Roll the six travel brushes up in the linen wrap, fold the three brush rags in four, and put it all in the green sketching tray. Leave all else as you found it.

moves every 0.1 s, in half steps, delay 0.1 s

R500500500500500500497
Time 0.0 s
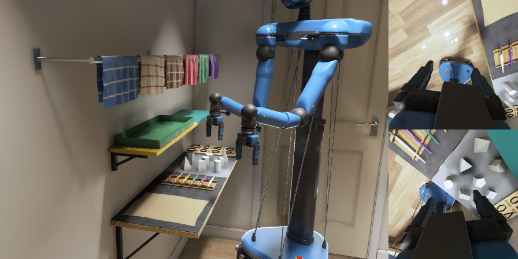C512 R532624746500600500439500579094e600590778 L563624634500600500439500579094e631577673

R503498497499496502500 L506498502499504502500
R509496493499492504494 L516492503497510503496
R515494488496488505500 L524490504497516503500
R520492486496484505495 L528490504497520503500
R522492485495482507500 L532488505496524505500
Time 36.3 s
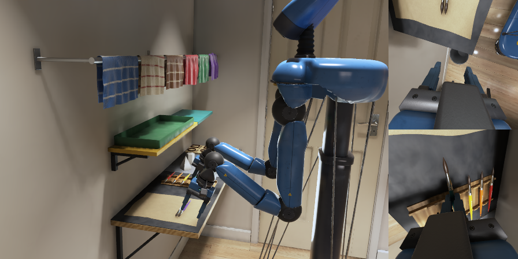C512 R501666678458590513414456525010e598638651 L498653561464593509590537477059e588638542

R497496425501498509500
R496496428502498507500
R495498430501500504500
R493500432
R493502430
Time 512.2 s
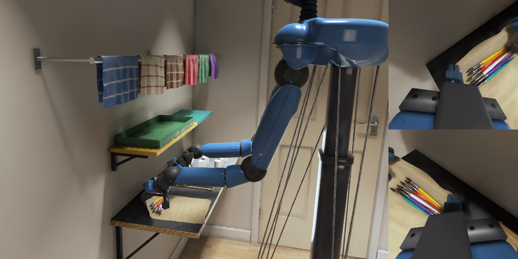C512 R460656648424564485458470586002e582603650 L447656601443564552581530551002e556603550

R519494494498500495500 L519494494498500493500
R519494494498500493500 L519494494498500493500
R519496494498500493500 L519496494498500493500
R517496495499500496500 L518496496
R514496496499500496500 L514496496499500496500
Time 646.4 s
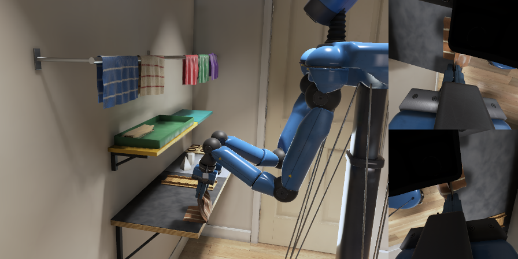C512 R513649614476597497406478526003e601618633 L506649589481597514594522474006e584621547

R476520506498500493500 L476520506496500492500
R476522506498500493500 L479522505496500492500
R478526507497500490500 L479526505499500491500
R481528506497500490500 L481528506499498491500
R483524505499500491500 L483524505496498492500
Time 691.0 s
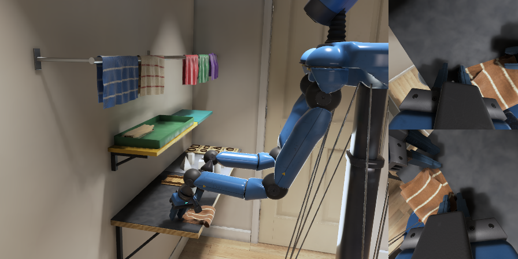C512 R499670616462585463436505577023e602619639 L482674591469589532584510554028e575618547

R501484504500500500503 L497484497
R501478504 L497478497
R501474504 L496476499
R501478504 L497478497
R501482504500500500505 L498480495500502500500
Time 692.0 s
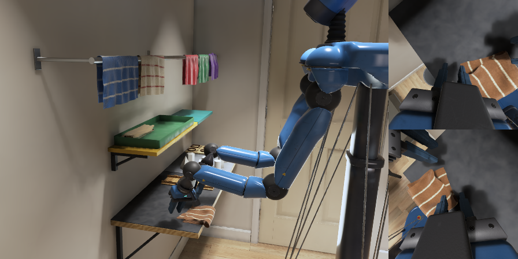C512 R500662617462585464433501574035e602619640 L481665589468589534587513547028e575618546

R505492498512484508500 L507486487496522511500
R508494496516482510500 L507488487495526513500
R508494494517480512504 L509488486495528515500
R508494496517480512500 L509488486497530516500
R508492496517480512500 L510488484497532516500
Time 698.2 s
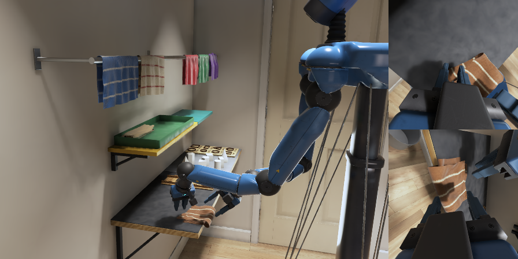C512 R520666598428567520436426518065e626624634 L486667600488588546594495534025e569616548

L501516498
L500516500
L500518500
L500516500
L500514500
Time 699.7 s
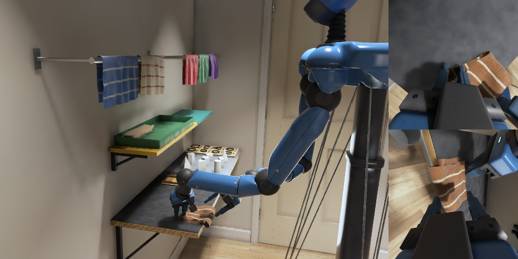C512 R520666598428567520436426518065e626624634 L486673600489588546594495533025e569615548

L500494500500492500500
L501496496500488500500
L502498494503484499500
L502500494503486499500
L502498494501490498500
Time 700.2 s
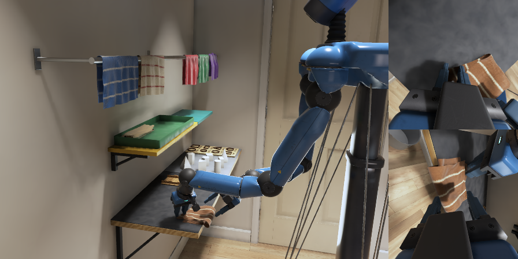C512 R520666598428567520436426518065e626624634 L486673599485588545590494543025e571616548

L501502496
L501506498500498500500
L500506500
L500506500
hold
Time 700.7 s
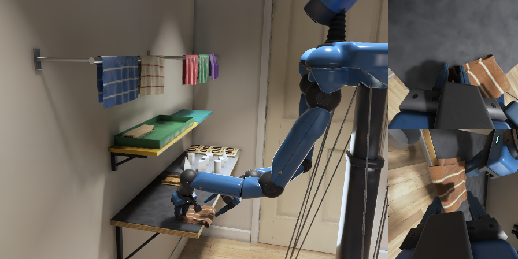C512 R520666598428567520436426518065e626624634 L487674598483588545588493546025e572617547

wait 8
L500502500
hold
L501502503500500500495
hold
L504502501500500500490
L506502502500500500490
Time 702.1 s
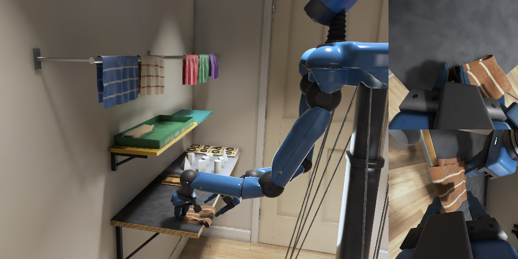C512 R520666598428567520436426518065e626624634 L487674599483588545589494546023e572617547

L505502504500500500496
L505502504
L506502502499500497494
L506502502
L505502504500500500500
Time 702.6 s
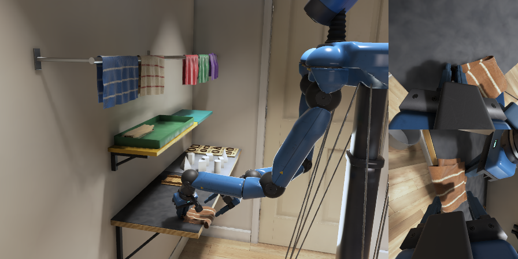C512 R520666598428567520436426518065e626624634 L488674599484588544589493546008e573617548

L505502504500500500497
hold
L504502501
L505502504
hold
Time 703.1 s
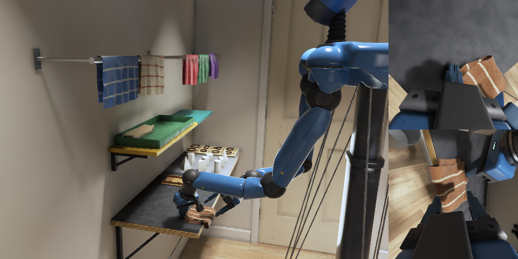C512 R520666598428567520436426518065e626624634 L489674600483588544588494546001e574618548

hold
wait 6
L501496498
L503492499
L501488498
L501486496
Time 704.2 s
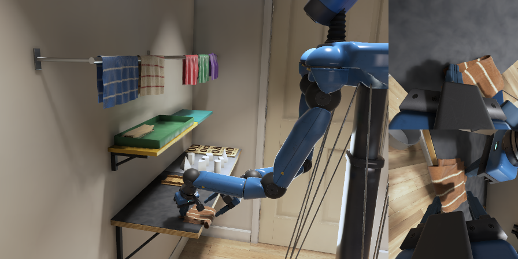C512 R520666598428567520436426518065e626624634 L489673600484588544588493546000e574618547

L502484494500498500500
L501482492500494500500
L502480488502492501500
L503480484500492500500
L503482486500492500500
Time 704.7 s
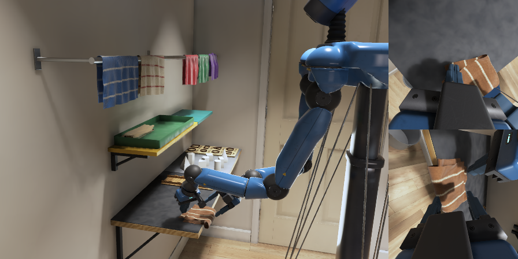C512 R520666598428567520436426518065e626624634 L490668597481588544586493550000e576619546

L501486490500492500500
hold
L501498498
hold
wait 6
L494500506499500502508
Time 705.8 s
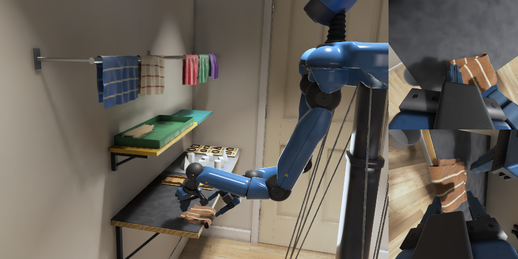C512 R520666598428567520436426518065e626624634 L490666595480588543584493554000e578619545

L489500513497500501512
L487502519496500501500
L484502520495500502511
L482502521494500504500
L484502520495500502506
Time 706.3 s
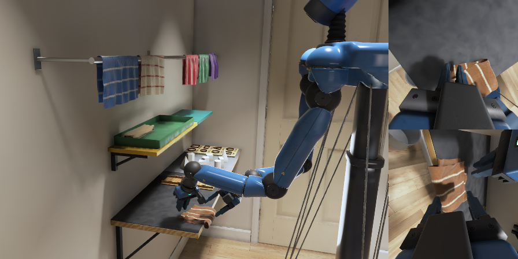C512 R520666598428567520436426518065e626624634 L487667600478589540584497554018e574617549

L488502515
L492502510497500501500
L497506503
L502510501
L505512498
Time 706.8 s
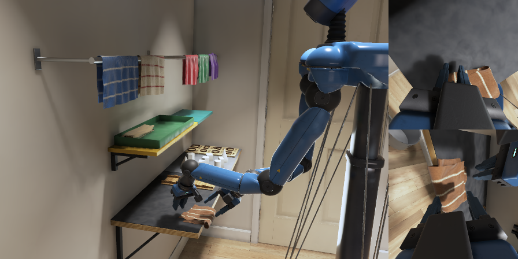C512 R520666598428567520436426518065e626624634 L484668603477590537584499554024e572616550

L505514498
L505516498
L505514498
L505512498
L506512496
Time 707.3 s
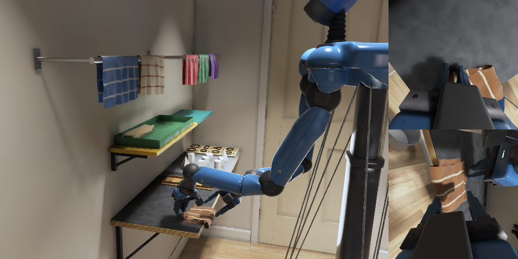C512 R520666598428567520436426518065e626624634 L485672602477590537584499554024e573617550

L504510495
L503506497
hold
L501500498
hold
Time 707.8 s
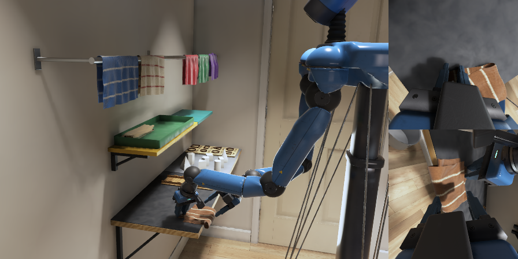C512 R520666598428567520436426518065e626624634 L486674601477590537584499554024e574617549

hold
hold
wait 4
L499496502495500507500
L501494503493502514500
L504496501490500517500
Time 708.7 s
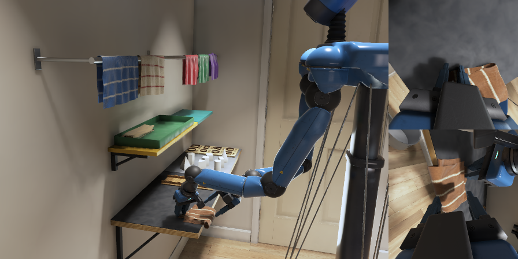C512 R520666598428567520436426518065e626624634 L486673601474590536584503554024e575618549

L503496499490498516500
L501496498492488510500
L501500496496478505500
L500500494500474500500
L499500496503474497500
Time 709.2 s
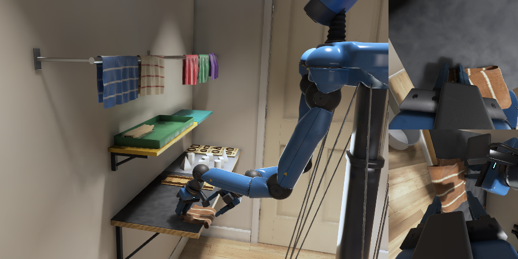C512 R520666598428567520436426518065e626624634 L487673601462589526577515562024e580620549

L499502497506484494500
L501504498510494489500
L499504497513500488500
L498502499513502488500
hold
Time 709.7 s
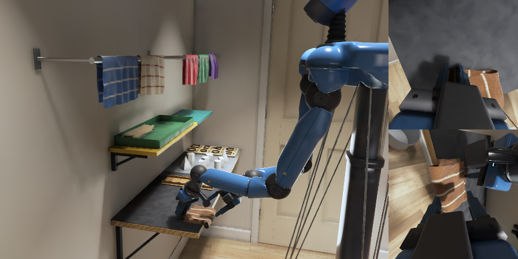C512 R520666598428567520436426518065e626624634 L486674600467590530571503570024e579619549

hold
L502500501501500498500
hold
hold
hold
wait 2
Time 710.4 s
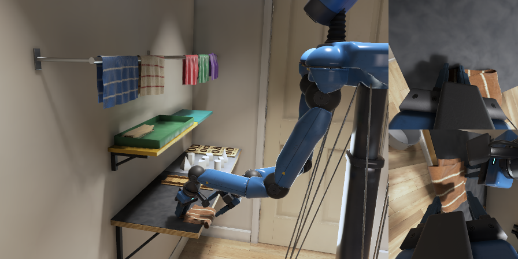C512 R520666598428567520436426518065e626624634 L487674600470590532571499570024e577619549

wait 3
L500500500
L500502500
L499502502
L499502502500500500496
hold
L501502503500500500490
L503502503500500500490
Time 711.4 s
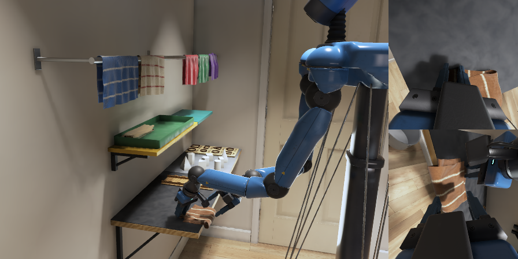C512 R520666598428567520436426518065e626624634 L486674600470590532571499570024e577619549

L503502503
L503504503500500500497
L505504504500500500495
L505504504500500500495
L505504504
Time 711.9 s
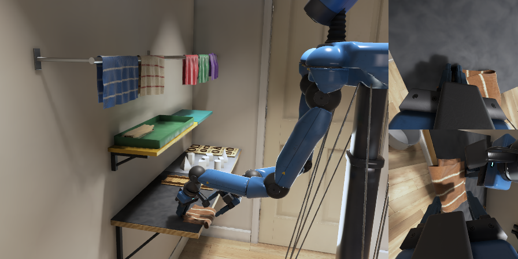C512 R520666598428567520436426518065e626624634 L487674601469590532571499570014e578619549

L505504504500500500490
L505504504
L504504506
hold
L503506503
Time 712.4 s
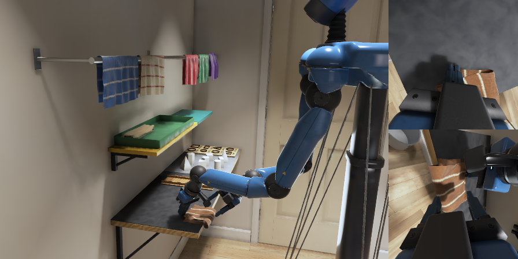C512 R520666598428567520436426518065e626624634 L488674602469590532571500570002e578619550

L504506501500500500490
hold
hold
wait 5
R504500499502500501500 L503502499
R506500500503500503500 L503500499
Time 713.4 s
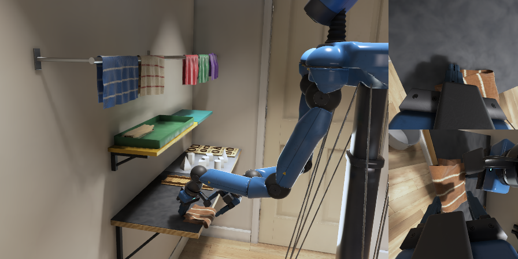C512 R520666598428567520436426518065e626624634 L488674603468589532571500570002e579619550

R508502501502500505500 L501496498
R511502500502500507500 L501492498
R511502498502500507500 L501490498
R509502499500500506500 L501488496
R508504501501500504500 L500486494
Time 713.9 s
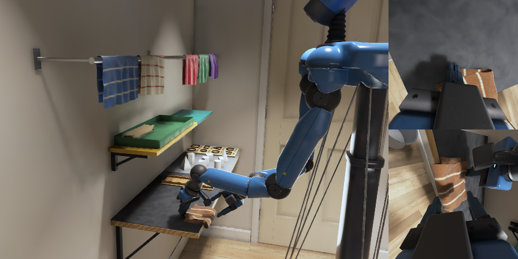C512 R523667598425563521439422517065e629624636 L488673602469590532571500570002e579619549

R507504498502500505500 L500486494500498500500
R507506498 L503486492500494500500
R506508500501500504500 L503484491500494500500
R506508500501500504500 L503484491500492500500
R506508500501500504500 L504486489500492500500
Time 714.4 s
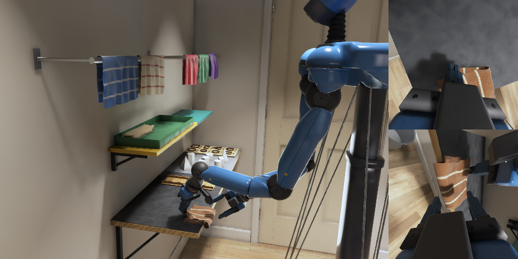C512 R524668598422559522443419516065e630625637 L489669600468590531569500572002e580620548

R504508499502500505500 L506488489498492499500
R504508499 L506490489498492499500
R504508499501500504500 L510490489500490500500
R506510500502500507500 L515492486500490500500
R506512500502500507500 L520494486500490500500
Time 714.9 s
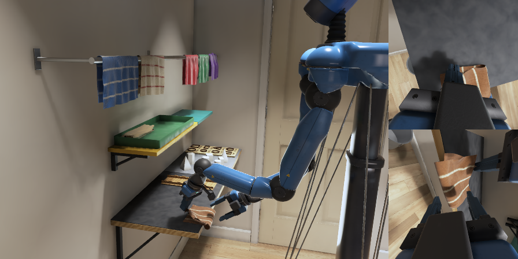C512 R526671598420556523446417515065e631625638 L491666597466590528563500578002e583621547

R506512500502498507500 L522496487500490500500
R506510500502500505500 L519496488500490500500
R504508501501500504500 L514496490500492500500
L508498496
R500500500500500500500
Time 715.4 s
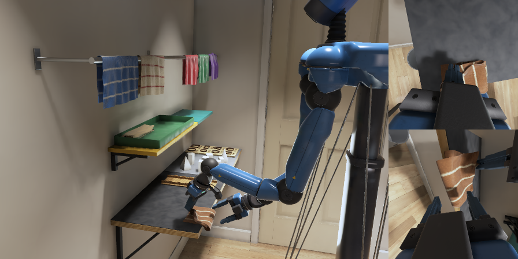C512 R527674598417550523452414513065e632625638 L496664593463590524556500583002e589622545

L500500500
hold
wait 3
R499500502
hold
R500500500
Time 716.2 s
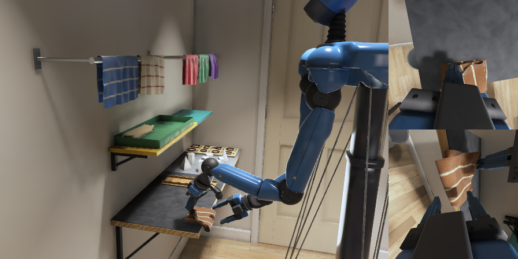C512 R527674598417550523452414513065e632625638 L496665593463590524555500583002e589622545

hold
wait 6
L489512502500498500500
L479522505500496500500
L483522507
L490518505500498500500
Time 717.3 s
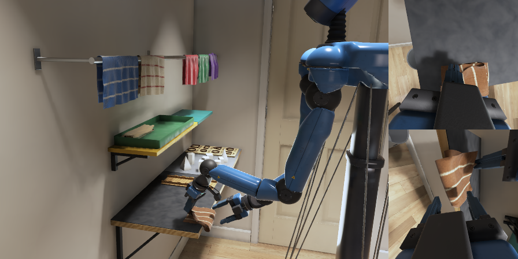C512 R527674598417550523452414513065e632625638 L494667594463590524554500584002e587622546

L495516502500498500500
L497514501500498500500
L497510501
L497508501
L497506501
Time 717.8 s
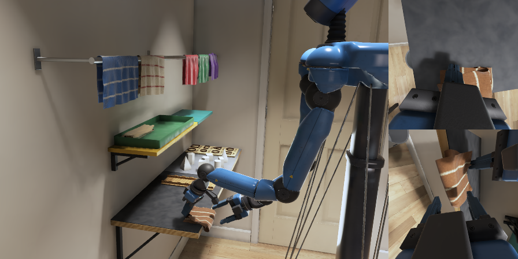C512 R527674598417550523452414513065e632625638 L492672595463590523553500585002e586622546

L497504501500498500510
L498502499500498500506
hold
hold
hold
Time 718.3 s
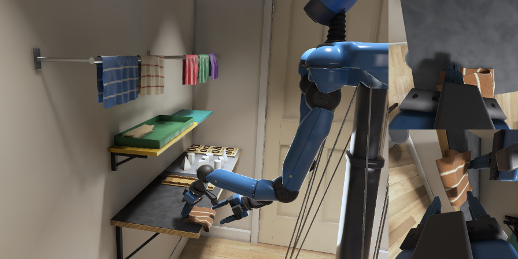C512 R527674598417550523452414513065e632625638 L491673595463590523552500585002e585621547

hold
L500498500500500500507
L501498498
L499498497500500500514
L499500496
L497498497500500500503
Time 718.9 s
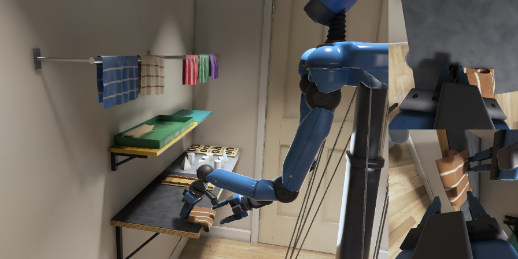C512 R527674598417550523452414513065e632625638 L491672594463590523552500585020e585621547

L494494498
L492492499500500500503
L491488501
L489484500
L490480499
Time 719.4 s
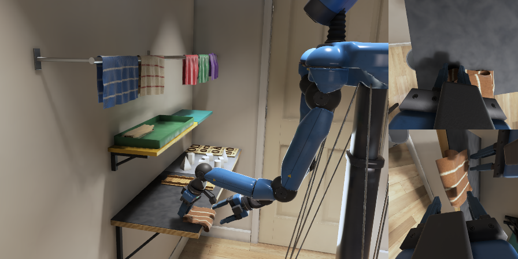C512 R527674598417550523452414513065e632625638 L489670594463590523552500585026e584621547

L491478497
L491474495
L492470493
L492474493
L493478491
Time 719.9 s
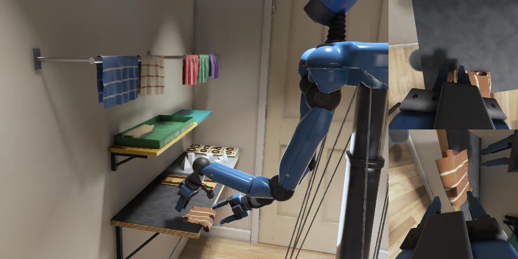C512 R527674598417550523452414513065e632625638 L487663593463590523552500585026e581620547

L495484490500502500500
L497488490499504502500
L499490491499508502500
L499490491499510502500
L499492491499514504500
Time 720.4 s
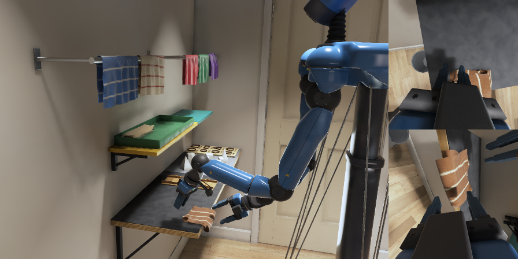C512 R527674598417550523452414513065e632625638 L485660590463590524556501583026e580620547

L499492491498516506503
L499492491496518505500
L498492493496522505500
L498492493498526506500
L499492491497528508500
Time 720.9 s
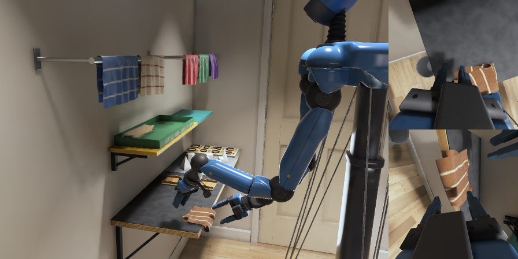C512 R527674598417550523452414513065e632625638 L485657588464589529570506571029e581620545

L499492491497528508500
L499492491495528507500
L499494491495530509500
L499494491497532509500
L501494490497534509500
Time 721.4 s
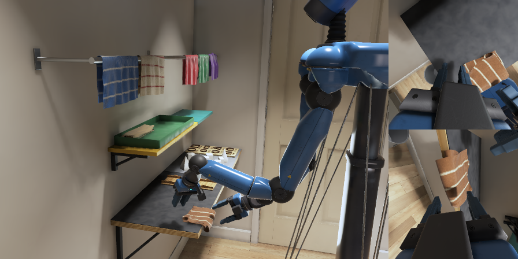C512 R527674598417550523452414513065e632625638 L485656585466587536587514548029e580620544

L501494490497534509500
L501494490497532509500
L501496490495532509500
L500496489495532509500
L500496489497532509500
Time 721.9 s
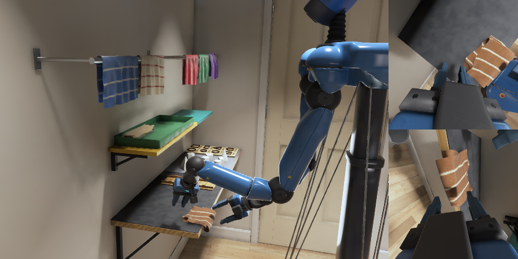C512 R527674598417550523452414513065e632625638 L485654582471586543596523518029e579620542

L502496488497530508500
L503494486497526508500
L501494485497524508500
L501494485497524508500
L500496487500522506500
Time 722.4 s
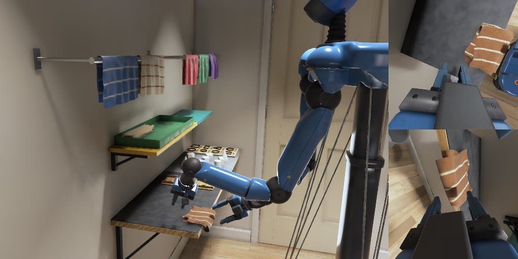C512 R527674598417550523452414513065e632625638 L485653579477585547595531491029e577619540

L501496485500518506500
L502494484500514506500
L502494482499512504500
L500496483501510504500
L500494483
